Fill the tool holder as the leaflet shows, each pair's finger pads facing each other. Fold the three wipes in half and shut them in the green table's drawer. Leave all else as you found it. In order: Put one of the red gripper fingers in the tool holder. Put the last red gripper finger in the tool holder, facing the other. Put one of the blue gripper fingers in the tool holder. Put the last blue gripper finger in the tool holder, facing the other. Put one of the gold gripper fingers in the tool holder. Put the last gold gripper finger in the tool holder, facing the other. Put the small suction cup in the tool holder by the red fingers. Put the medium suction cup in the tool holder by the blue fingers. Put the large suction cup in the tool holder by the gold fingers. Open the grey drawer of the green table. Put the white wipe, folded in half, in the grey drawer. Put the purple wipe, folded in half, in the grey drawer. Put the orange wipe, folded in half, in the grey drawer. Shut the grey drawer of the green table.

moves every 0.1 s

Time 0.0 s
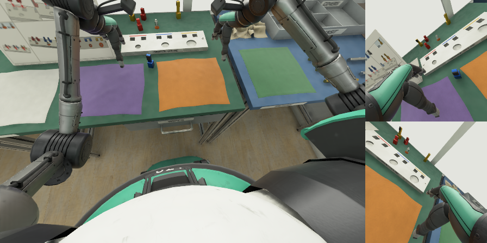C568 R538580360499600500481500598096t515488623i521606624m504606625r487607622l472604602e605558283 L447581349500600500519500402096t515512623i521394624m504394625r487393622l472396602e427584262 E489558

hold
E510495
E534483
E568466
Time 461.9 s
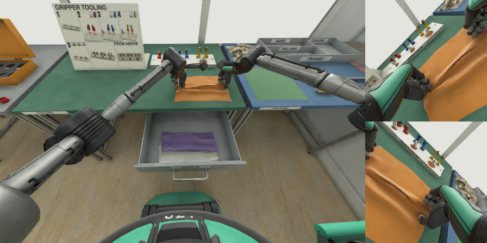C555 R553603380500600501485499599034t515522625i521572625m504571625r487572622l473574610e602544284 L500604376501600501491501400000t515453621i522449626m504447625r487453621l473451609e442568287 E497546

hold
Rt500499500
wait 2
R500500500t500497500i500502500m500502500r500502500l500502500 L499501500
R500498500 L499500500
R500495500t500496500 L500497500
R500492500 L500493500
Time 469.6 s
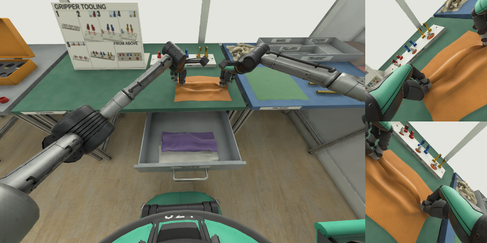C555 R551600375500600501480499598000t515546625i524553626m504555624r487547622l472549609e605542281 L500600375501600501491501400000t515452621i522449626m504447625r487453621l473451609e441566287 E497546

R500498500
hold
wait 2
R500499500 L500498500
R500497500 L500497500
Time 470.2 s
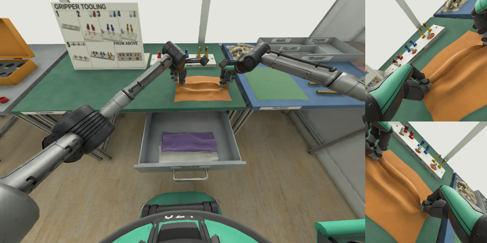C555 R552600375500600501479499598000t515546625i524553626m504555624r487547622l472549609e605542281 L500599375501600501491501400000t515452621i522449626m504447625r487453621l473451609e442566287 E497546

R500495500 L500495499
R500494500 L500495499
R500494500 L500494500
R500494500 L500494500
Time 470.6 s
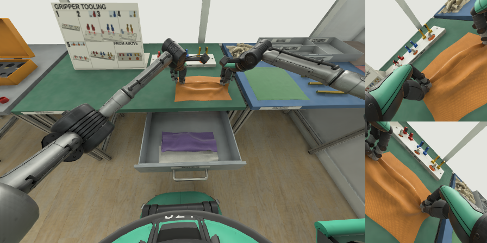C555 R552597375500600501480499598000t515546625i524553626m504555624r487547622l472549609e605541281 L500597375501600501491501400000t515452621i522449626m504447625r487453621l473451609e441566288 E497546

R500494500 L501494499
R500494500 L500494499
R499494500 L500494499
R499494500 L500494500
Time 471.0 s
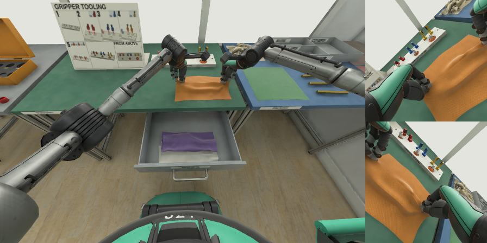C555 R551595375500600501480499598000t515546625i524553626m504555624r487547622l472549609e605541281 L500595375501600501491501400000t514452621i522449626m504447625r487453621l473451609e441565288 E497546

R500494500 L500494500
R500494500 L501494499
R500494500 L501494499
R499494500 L500494500
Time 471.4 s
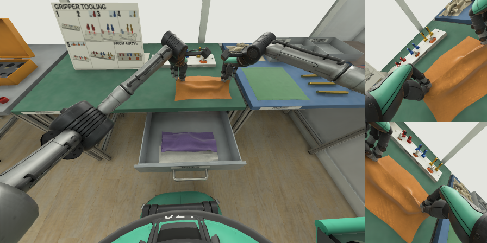C555 R551592375500600501479499598000t515546625i524553626m504555624r487547622l472549609e605540281 L501592375501600501491501400000t514452621i522449626m504447625r487453621l473451609e442564288 E497546

R500495500 L500495500
R500496500 L500497499
L500498499
hold
hold
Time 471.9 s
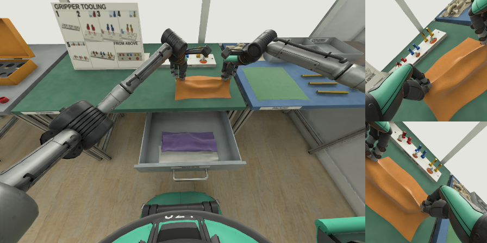C555 R551591375500600501479499598000t515546625i524553626m504555624r487547622l472549609e605540281 L501591375501600501491501400000t514452621i522449626m504447625r487453621l473451609e442564289 E497546

hold
R500497499 L500497500
R500493499 L500493500
R500489500500501500500 L500489499
R500487500e500492501 L500487499500501500500
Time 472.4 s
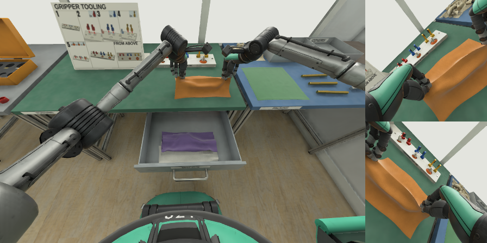C555 R552589375500600500480500598000t515546625i524553626m504555624r487547622l472549609e606539281 L501589375501600501491501400000t514452621i522449626m504447625r487453621l473451609e442563289 E497546

R499485500 L500486499
R500485500 L499485499
R500485500499501500500 L500485499
R500485500 L500485499499500500500
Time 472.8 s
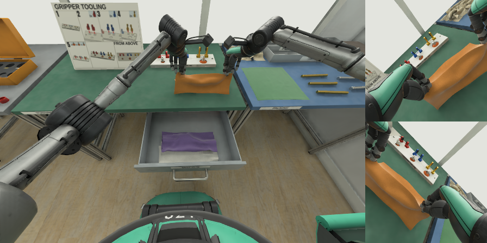C555 R551583375500600500481500598000t515546625i524553626m504555624r487547622l472549609e606536281 L500583374501600501490501400000t514452621i522449626m504447625r487453621l473451609e442560290 E497546

R499485499 L500485499
R499485498 L499485498
R499486497 L499486496
R498487496 L498486495
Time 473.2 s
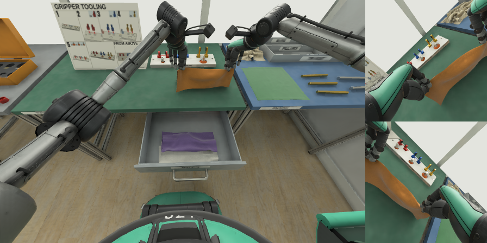C555 R551576374500600500481500598000t515546625i524553626m504555624r487547622l472549609e606534281 L500576373501600500490500400000t514452621i522449626m504447625r487453621l473451609e442558291 E497546

R498486495 L498486495
R498486495 L498486495
R497488493 L497489492
R496492490 L496492490e491499499
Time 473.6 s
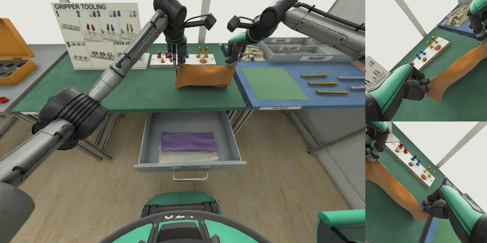C555 R550571372500600500481500598000t515546625i524553626m504555624r487547622l472549609e606532280 L499571371501600500490500400000t514452621i522449626m504447625r487453621l473451609e441557291 E497546

R495493488 L495494488
R495493488 L495493487
R495494488500499500500 L495494487
R495494488 L495494488e489498499
